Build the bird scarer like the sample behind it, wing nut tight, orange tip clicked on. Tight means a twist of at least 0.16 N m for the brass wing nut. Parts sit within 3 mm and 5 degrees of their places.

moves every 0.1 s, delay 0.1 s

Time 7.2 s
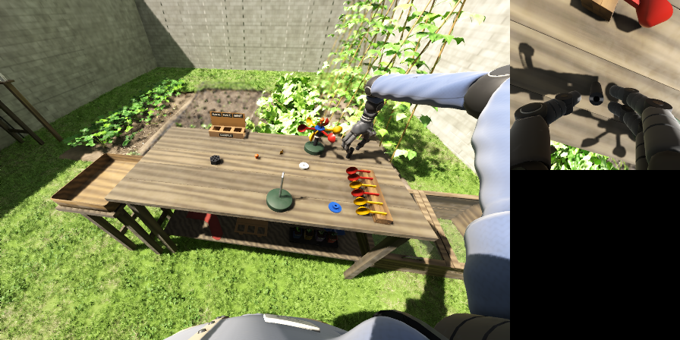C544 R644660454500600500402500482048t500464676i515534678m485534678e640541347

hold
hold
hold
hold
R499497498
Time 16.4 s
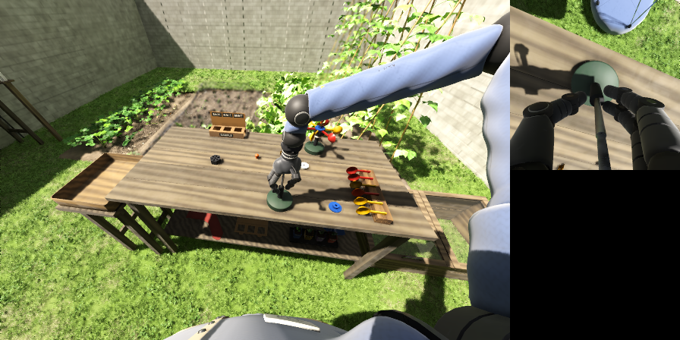C544 R530650372497600500402497482030t500473676i515525678m485526678e628516350

hold
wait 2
R499488499t500492500i500509500m500509500
R499475499t500484500i500516500m500516500e504485492
R499460498e505476487
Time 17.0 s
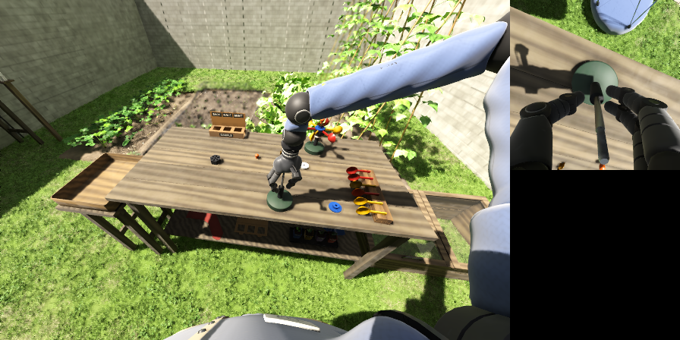C544 R530647371496600500402497482040t500468677i515531678m485531678e628515350

R499450499e507473483
R500443501e507472481
R502444505e508472480
R513459521500502499500e510483484
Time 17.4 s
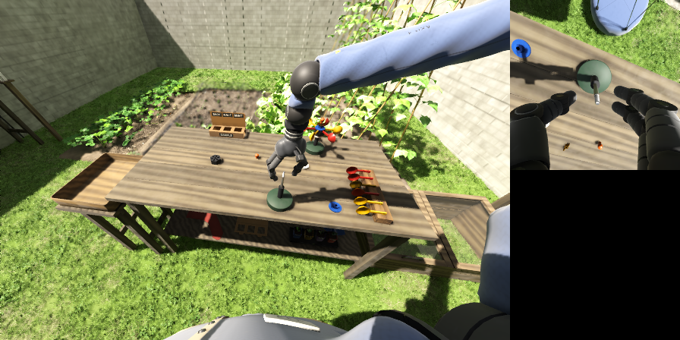C544 R530626372496600501402497482063t500456677i515542678m485542678e630503343

R524481538500504499500e511497491
R530503545499505499500e509509499
R530519544500505499500e506515504
R528529542501504499500
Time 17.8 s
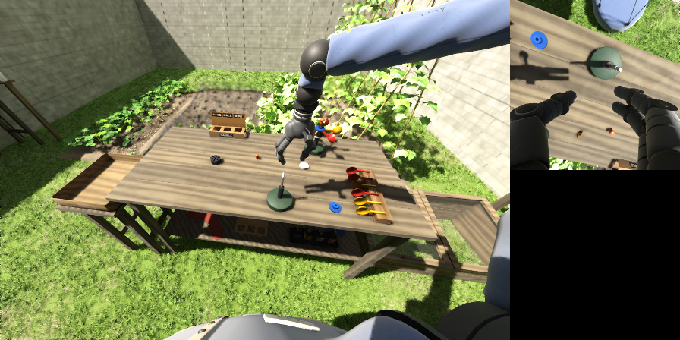C544 R541621388497600500401497488063t500456677i515542678m485542678e634500339

R527533540501504498500
R527535539501504498500
R526536539501504499500e498525513
R527537539501504499500e496524513
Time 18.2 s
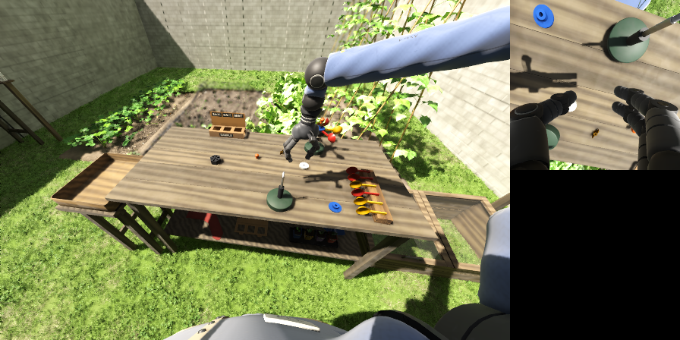C544 R552635406498600500400498493063t500456677i515542678m485542678e635509343

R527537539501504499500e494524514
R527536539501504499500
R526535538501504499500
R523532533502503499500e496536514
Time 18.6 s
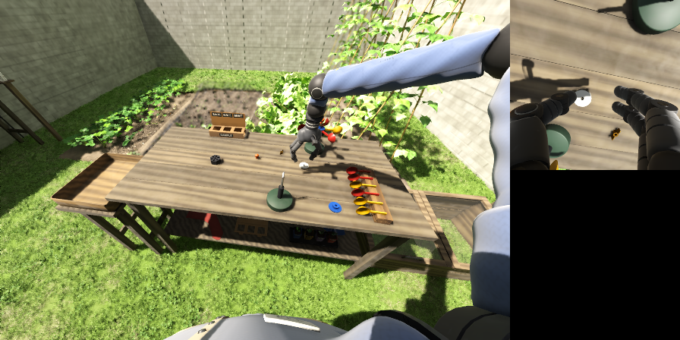C544 R564651423499600499400499500063t500456677i515542678m485542678e632518348

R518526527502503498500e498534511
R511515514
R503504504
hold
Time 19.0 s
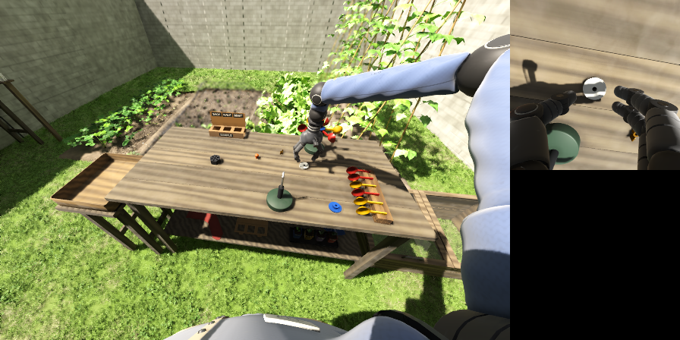C544 R571660433500600499400500503063t500456677i515542678m485542678e630529352

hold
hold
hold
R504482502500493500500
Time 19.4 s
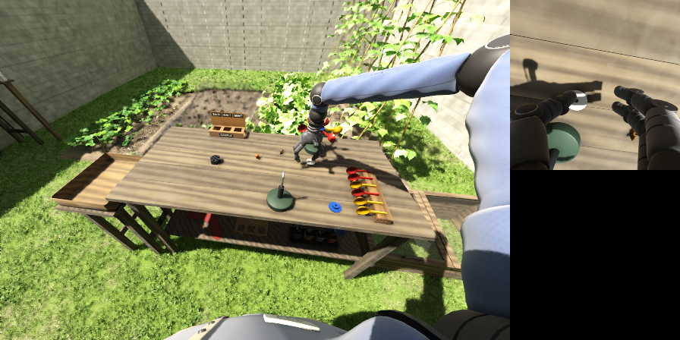C544 R571660433500600500400500503063t500456676i515542678m485542678e631529352

R509463504500486500500
R513449504500481500500
R514447504500479500500e500470490
R515446506500479500500e496468491
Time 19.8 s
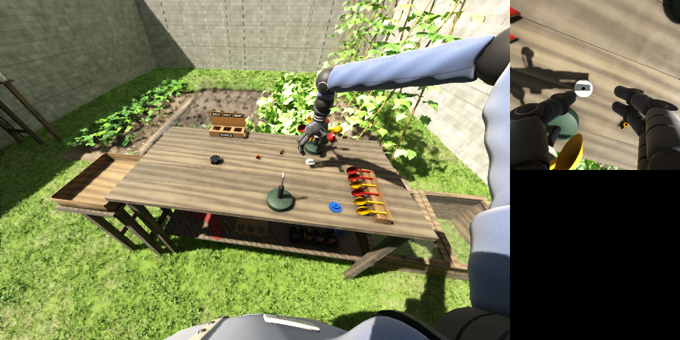C544 R575645435500600501402500481063t500456676i515542678m485542678e632522349

R514453507500480499500
R509491504500486499500
R503533501e500527511
R501555500499499500500e504545514
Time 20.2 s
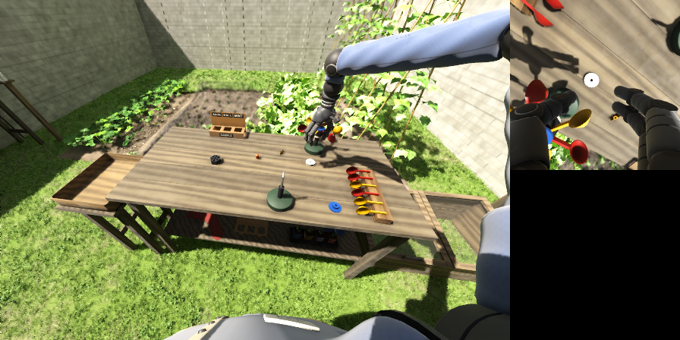C544 R581634438500600501410500457063t500456676i515542678m485542678e632511346

R500555500
R499547498
R499536497
R499518498e501521505
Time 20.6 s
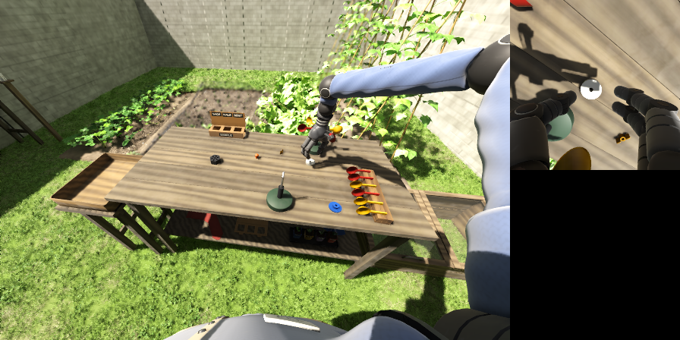C544 R580659437500600499410499457063t500456676i515542678m485542678e633529350

R499505498
hold
hold
R502508506
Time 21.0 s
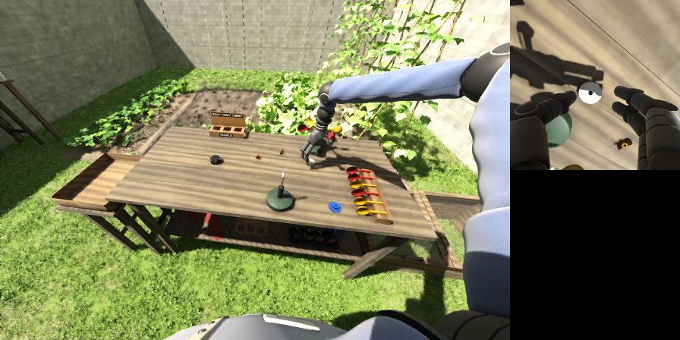C544 R581660437500600500410500457063t500456676i515542678m485542678e634531351

R504518512
R503522509
R500520503e497522506
R499516499501500499500e501522503
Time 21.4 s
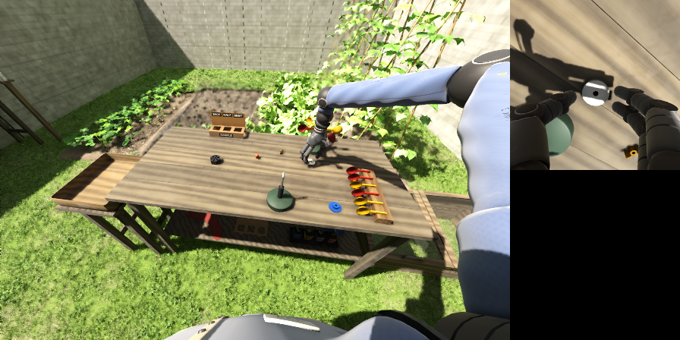C544 R582668441500600499410499457063t500456676i515542678m485542678e631536353

R499511498e501518502
R499504498e499510502
Re498506502
hold
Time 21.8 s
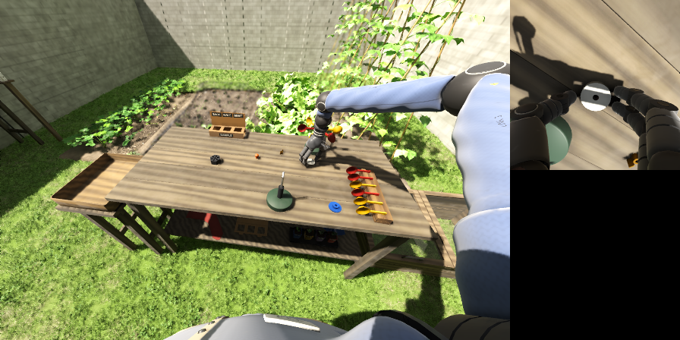C544 R582672441500600500410500457063t500456676i515542678m485542678e632542354

Ri500501501m500501501
Rt500504500i500497501m500497501
R500500499t500505500i500496500m500495500
R500499499t500505500i500495500
Rt500505500i500495500m500495500
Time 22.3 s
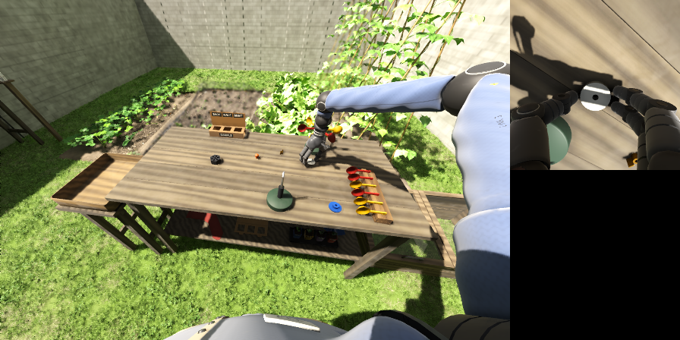C544 R582672441499600500410499457057t500460677i515540678m485539678e632542354

Rt500505500i500495500m500495500
Rt500505500m500495500
Rt500505500i500495500m500495500
Rt500505500i500495500m500495500
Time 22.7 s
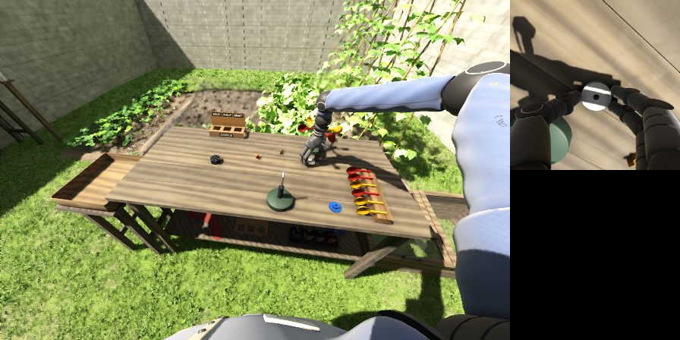C544 R582672441500600500410500457046t500466677i515535678m485533678e632542354

Rt500501500m500495500
Rt500502500i500499500m500499500
Rt500505498i500497499m500497499
Rt500509498i500495499m500496499
Rt500508498m500495499
Ri500494499m500494499
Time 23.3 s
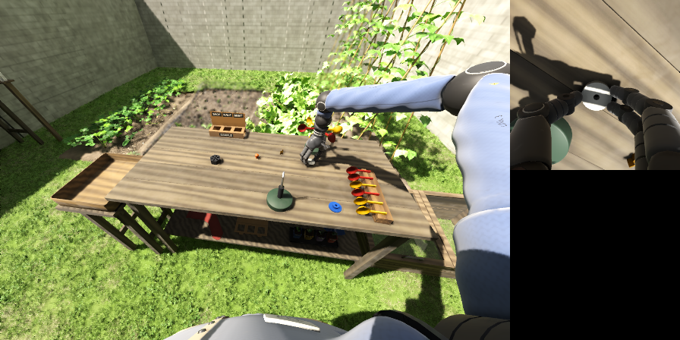C544 R582672441500600500410500457043t500468676i515535678m485532678e632541354

Rt500507498
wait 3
R498491495
R497481492
R496465490
R495452490
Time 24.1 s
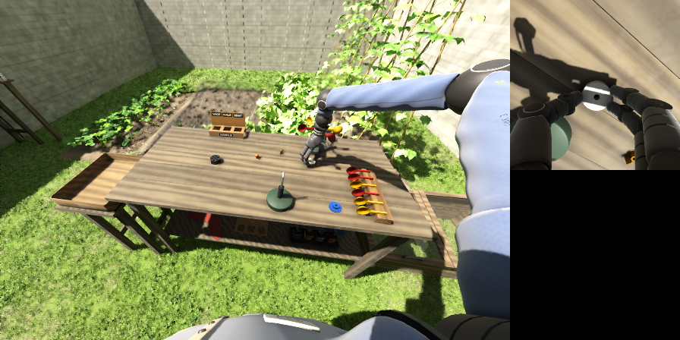C544 R581669439500600500410500457043t500468676i515534678m485532678e634540352

R496441493e503472492
R497436496e499468493
R495434496e498470493
R490439491e497471493
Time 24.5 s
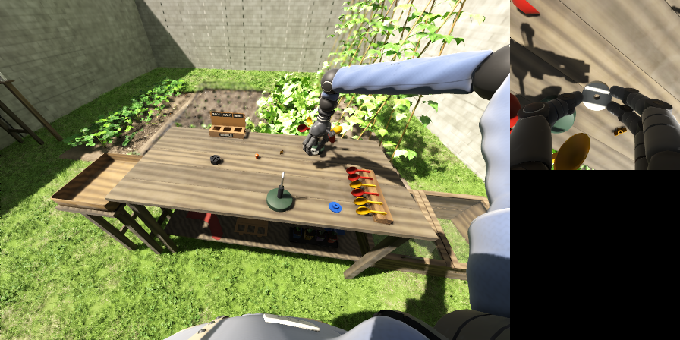C544 R580646437500600501410501457043t500468676i515534678m485532678e637527348

R477455477499500500500e495467492
R462472463e495472493
R455483454e498485495
R454487453e498489497
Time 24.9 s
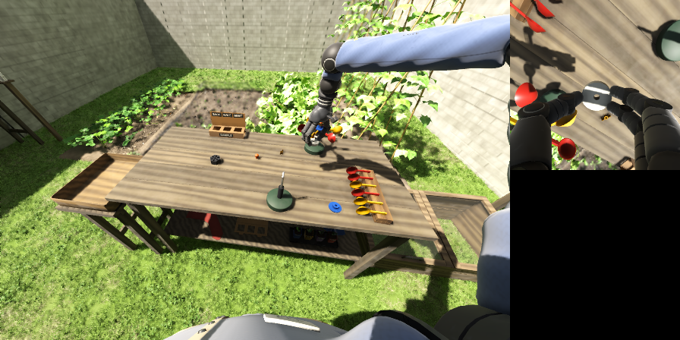C544 R571627428500600501410501457043t500468676i515534678m485532678e636514343

R454489454e492480497
R454489454e488479499
R453489453e489487501
R453489452e490492503
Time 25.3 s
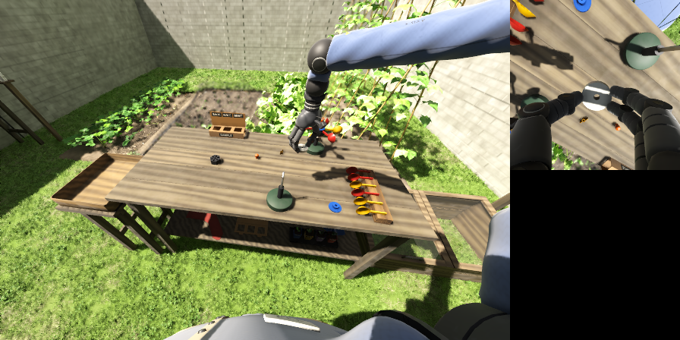C544 R552622408501600501410501457043t500468676i515534678m485532678e633505341

R454490453e486493506
R454491454e485493507
R461497461e486498508
R470503470e488502509
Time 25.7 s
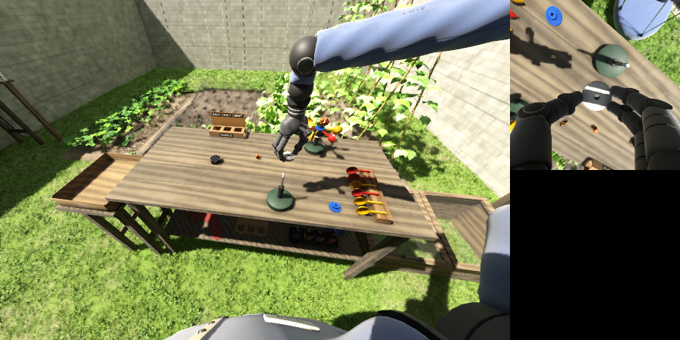C544 R534618388501600501410501457043t500468676i515534678m485532678e627500343

R482503483e494503506
R493501493
R499500498499500501500
hold
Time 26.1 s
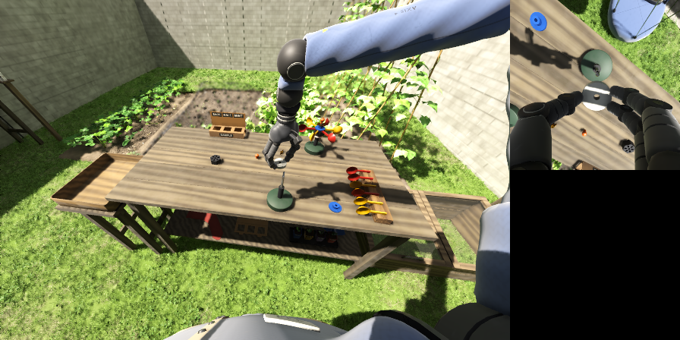C544 R526619380501600501410501457043t500468676i515534678m485532678e623500346

R500499498
R502499489
R506500480
R507500479
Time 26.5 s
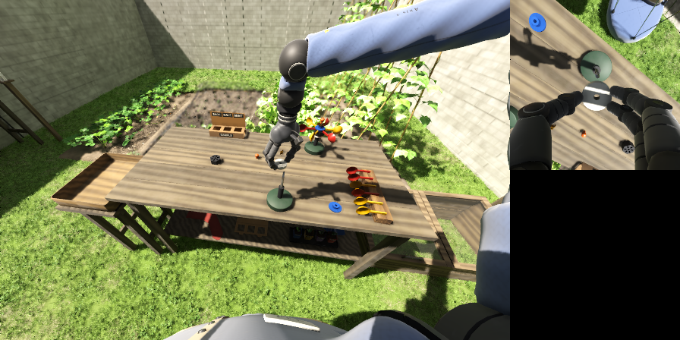C544 R527619378500600500410500457043t500468676i515534678m485532678e625501345

R506500484
R502502492
R499504497
R498506499
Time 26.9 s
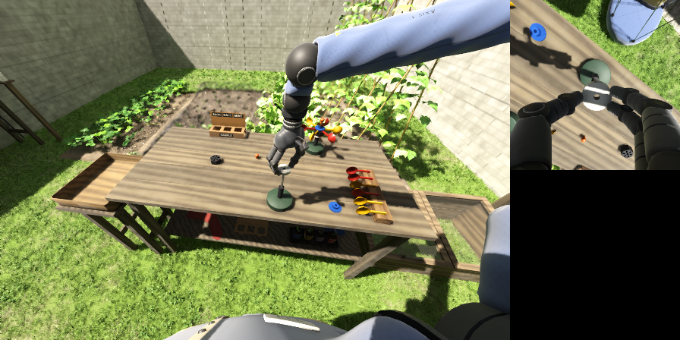C544 R529620372500600500410500457043t500468676i515534678m485532678e629502343

R499507499
hold
hold
R499499499
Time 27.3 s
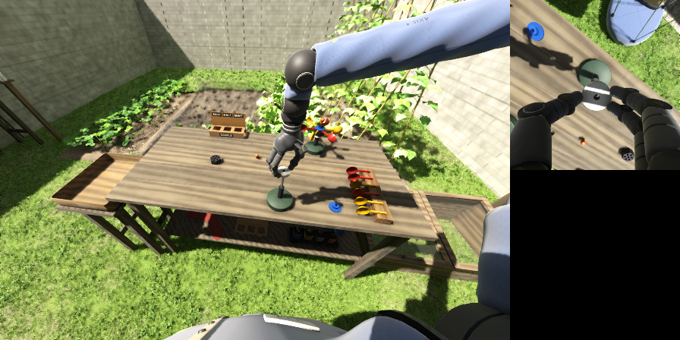C544 R529623372500600500410500457043t500468676i515534678m485532678e629503344

R499499499e501499499
hold
hold
R499506499
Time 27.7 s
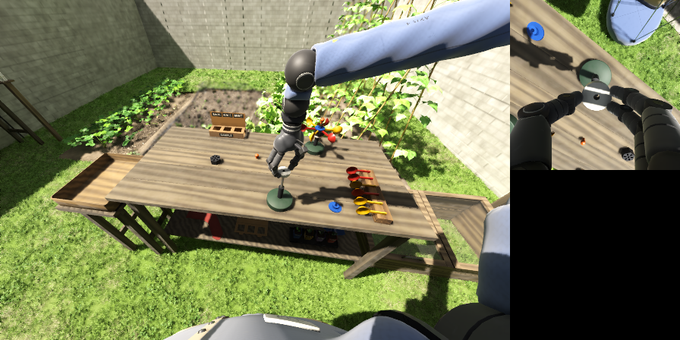C544 R529623372500600500410500457043t500468676i515534678m485532678e628503344

R499514499
R499515499
R499511499
hold
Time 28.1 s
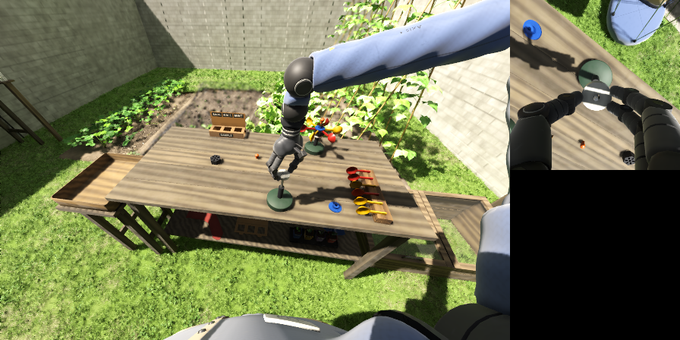C544 R530628372500600500410500457043t500468676i515534678m485532678e628506346

R498500498
hold
hold
R499513499
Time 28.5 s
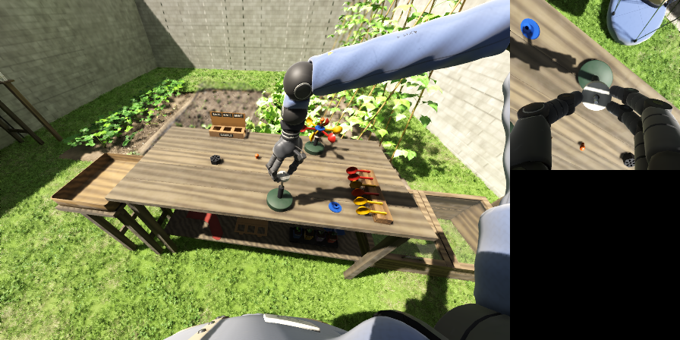C544 R529630372500600500410500457043t500467676i515534678m485531678e628507346

R499527499e499517508
R499532499e498519509
R499528499
R499520499
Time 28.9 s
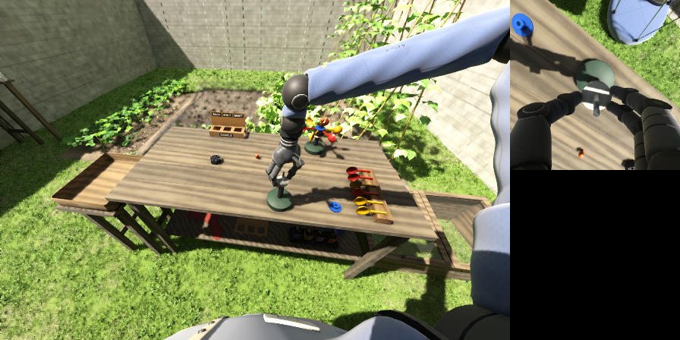C544 R529639372500600500410500457043t500467676i515534678m485531678e626511349

R499512499
R499505499
R499501499
hold
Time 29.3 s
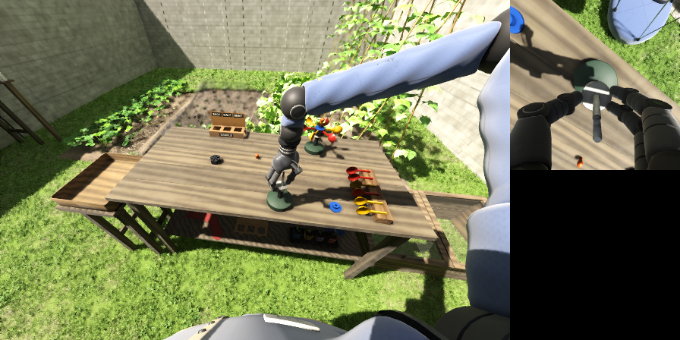C544 R529645372500600500410500457042t500467676i515534678m485531678e626516351

hold
Rt500504499i500497499m500497499
Rt500499500i500499500m500499500
Rt500499500i500502500m500502500
Rt500498500i500503500m500503500
Rt500497500i500504500m500505500
Rt500495500i500505500m500506500
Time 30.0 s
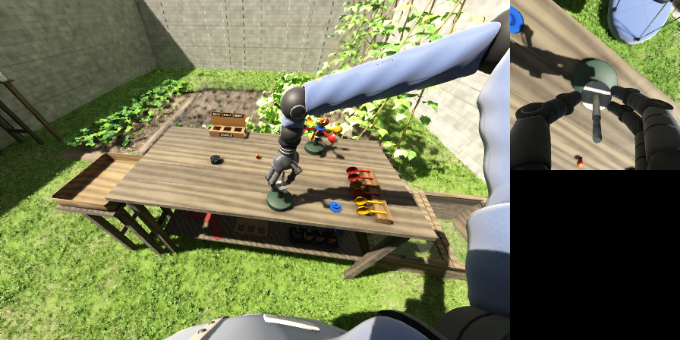C544 R529646372500600500410500457047t500465676i515536678m485533678e626516351

Ri500502500
hold
Rm500501500
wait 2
R499489499t500491500i500508500m500509500
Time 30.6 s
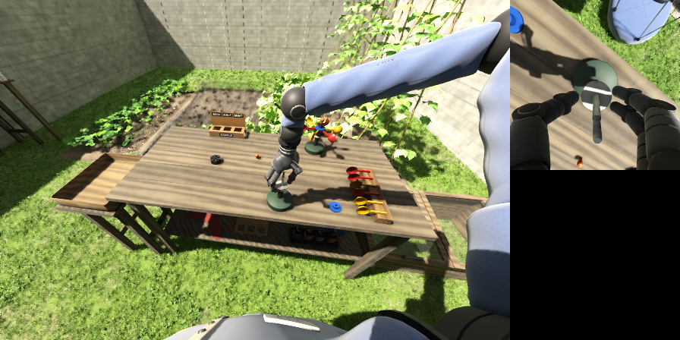C544 R529646372500600500410500457055t500461676i515539678m485538678e626516351

R498480499t500489500i500510500m500510500
R493480503500498500500t500491500
R484486510500496500500e486491505
R471494522500492500500e471494514
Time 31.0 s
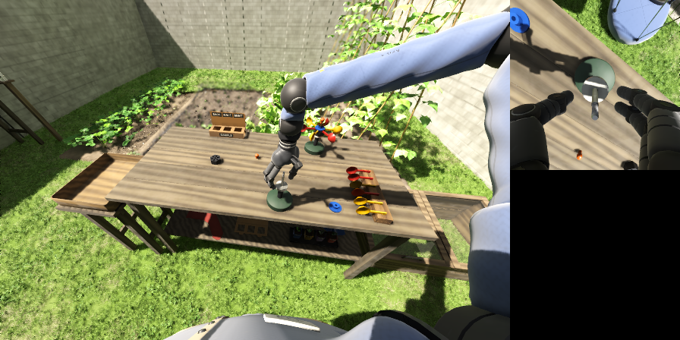C544 R528639374500600500411500455074t500451676i515548678m485547678e626513350

R460500531500488499500e459499521
R455506535500487499500e454505524
R454508536501487500500e454506522
R455510535501486501500e454508520
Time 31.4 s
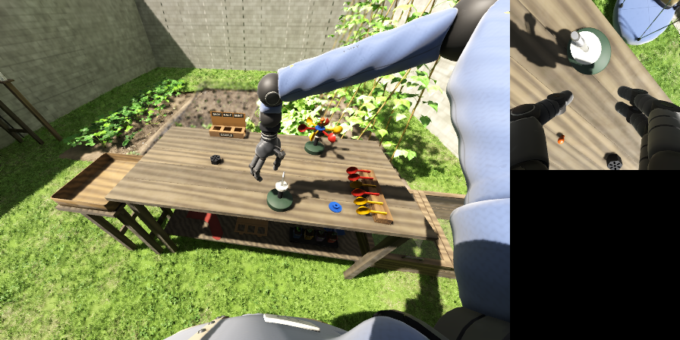C544 R511641387500600499419500441075t500450676i515548678m485548678e609512358

R454510536501486500500e451509519
R454509536501486500500e449510517
R453510536501486500500e449511515
R454510537502487501500e449510512
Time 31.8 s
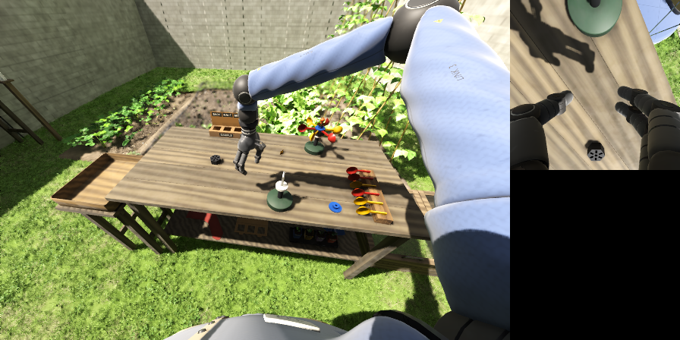C544 R491645403501600499434499425075t500450676i515548678m485548678e587514366

R454510536502487501500
R454510536502486500500
R454509536502486500500
R453509536501486500500
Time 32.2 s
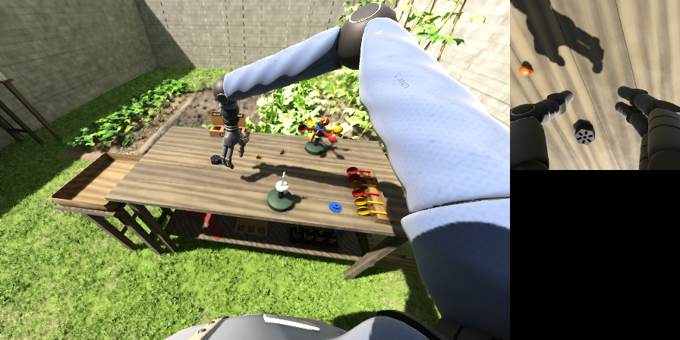C544 R471650419500600499451499413075t500450676i515548678m485548678e563519370

R454510537501486500500
R454510537502487501500e435520497
R455510535502487501500e434524494
R460507531502488500500e442534494
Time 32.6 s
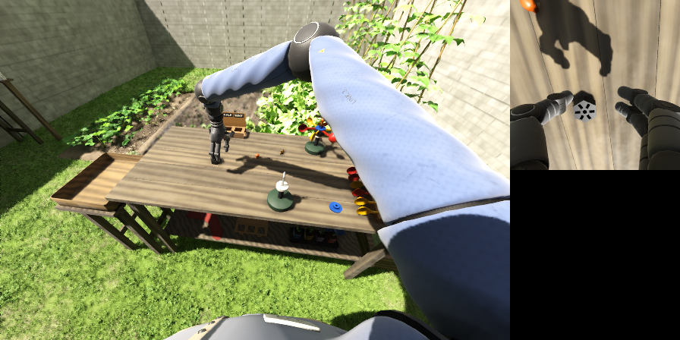C544 R452655435500600498469499405075t500450676i515548678m485548678e536526370

R468506526502490500500e451538494
R483504515e471528496
R495501504e489512498
Re498505500
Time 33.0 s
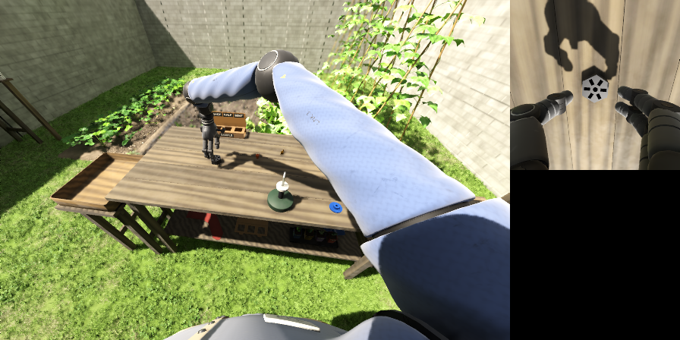C544 R441658444500600499480499402075t500450676i515548678m485548678e516538367

R502498498501500500500
hold
hold
hold
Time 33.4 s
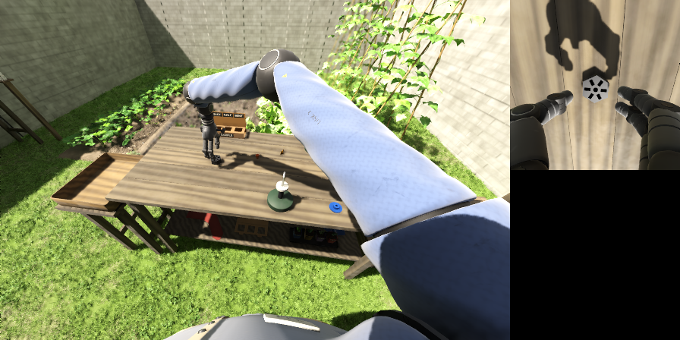C544 R441658444500600500480500402075t500450676i515548678m485548678e516538368

R500499499
R501499499
hold
hold
hold
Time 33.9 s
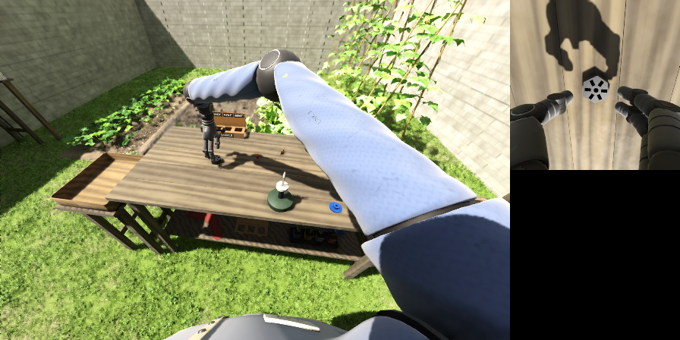C544 R441658444500600500480500402075t500450676i515548678m485548678e516538368

R499516498500501500500
R498530497500502500500
R498531497e495531502
R500519499e496526501
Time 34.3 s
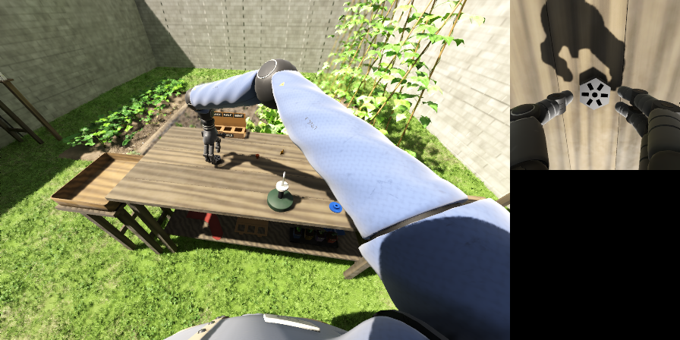C544 R440666444500600500479500402075t500450676i515548678m485548678e515543368

R501508498e498517501
R500501498
hold
hold
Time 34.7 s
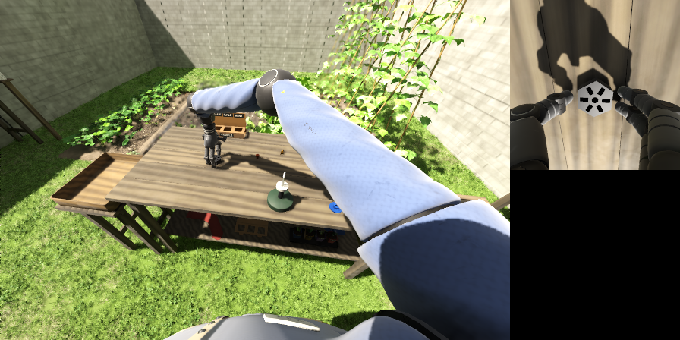C544 R440670443500600500479500402075t500450676i515548678m485548678e516549369

hold
hold
Rt500505500i500495500m500495500
hold
Rt500505500i500495500m500495500
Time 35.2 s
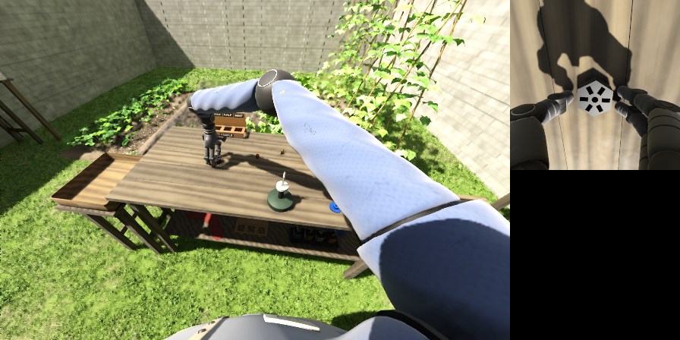C544 R440670444500600500479500402071t500452676i515546678m485546678e516549369

Rt500505500i500495500m500495500
Rt500505500i500495500m500495500
Rt500505500i500495500m500495500
Rt500505500i500495500m500495500
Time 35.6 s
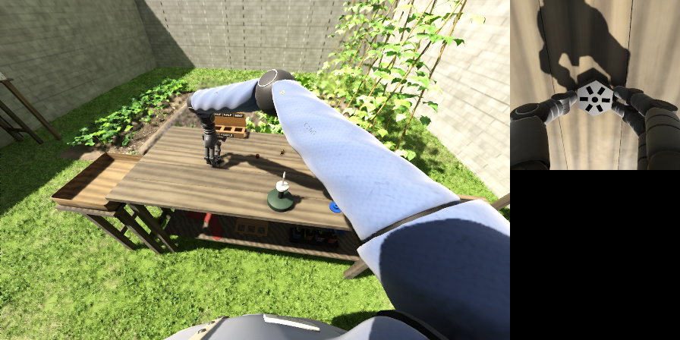C544 R440670444500600500479500402060t500458676i515541678m485540678e516549369

Rt500505500i500495500m500495500
Rt500499500i500500501m500499500
Rt500503499i500498499m500497499
Rt500508498i500495499m500495499
Rt500511498i500493499m500493499
Rm500493499
Rt500510498i500492499m500492499
hold
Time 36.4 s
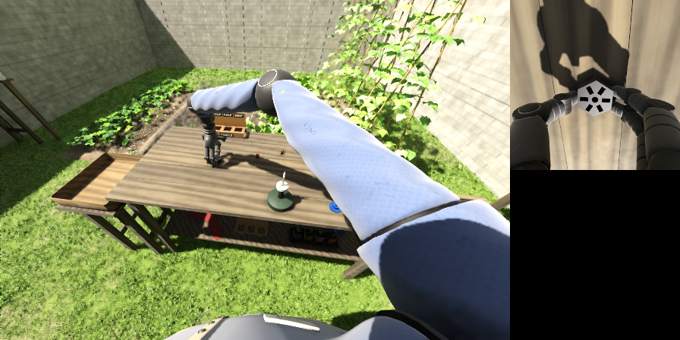C544 R440670444500600500479500402053t500462676i515538678m485538678e516549369

hold
R501492497
R504485495
R510480490
R518480483500501500500
